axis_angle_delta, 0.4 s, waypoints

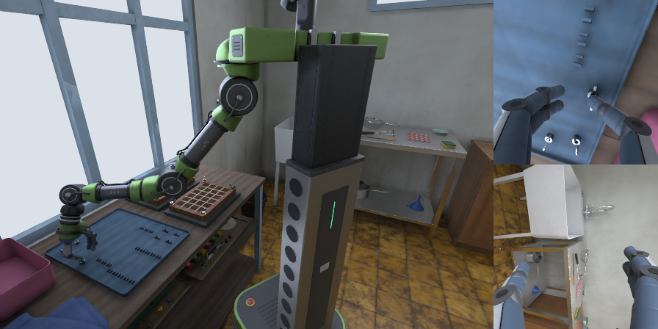R 433 -608 307, 65 -71 -28, 19 -21 96, 126, tips 0 -75 146, 12 74 147, -12 74 147. L 293 778 41, 11 -13 -99, -64 75 -17, 32, tips 0 25 146, 12 -23 147, -12 -24 147. Base. Camera -654 619 721, 79 -46 -40, -51 -86 -1

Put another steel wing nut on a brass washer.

right position: 0.0 0.0 0.0; index: 0.0 0.0 0.0; middle: 0.0 0.0 0.0
left position: -1.7 1.9 1.2; rotation: 0.74 0.67 0.00 9.4; gripper: 1.5; thumb: 0.0 -0.8 -0.1; index: 0.0 0.6 -0.1; middle: 0.0 0.7 -0.1
base: 0.0 0.0 0.0
